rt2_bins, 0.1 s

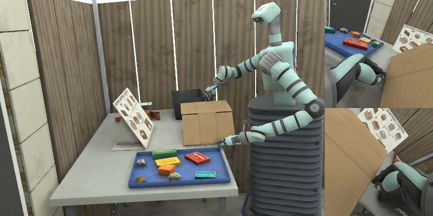R 423 1 145, 1 0 -100, 94 35 1, 0, tips 9 37 102, 19 39 105, 2 42 106. L 276 379 19, 80 -46 -39, -50 -87 0, 0, tips 10 -36 102, 19 -40 105, 3 -42 105. Base. Camera -133 2003 660, 39 -88 -25, -92 -39 -8

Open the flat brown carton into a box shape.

0 128 130 128 128 128 128 255 128 128 128 128 128 128 128 128 128 129 127 128 124 125 118 255 128 128 128 128 128 128 128 128 128 128 128 128
